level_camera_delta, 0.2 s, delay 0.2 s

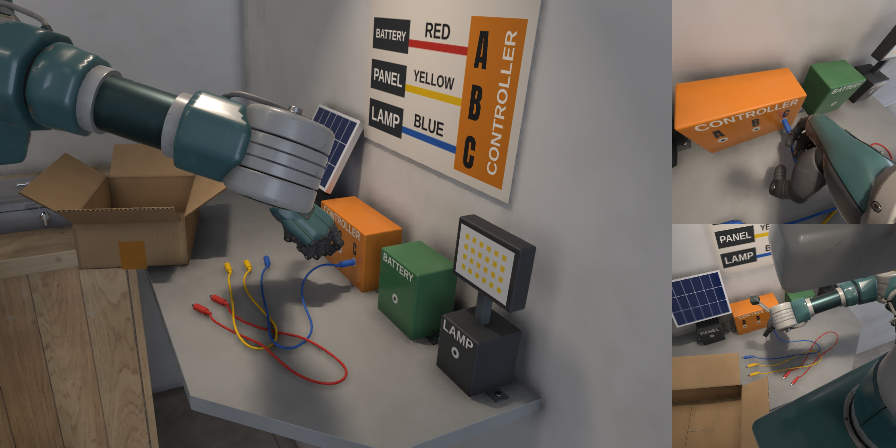R -33 429 905, -3 91 41, 93 18 -31, 18, tips 17 24 106, 17 70 108, 6 43 74, -10 40 66, -22 39 58. Base. Camera 1410, 1 38 92, 100 -3 0

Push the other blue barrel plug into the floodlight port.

R470506515503449493501t500500500i500500500m500500500r500500500l501500501
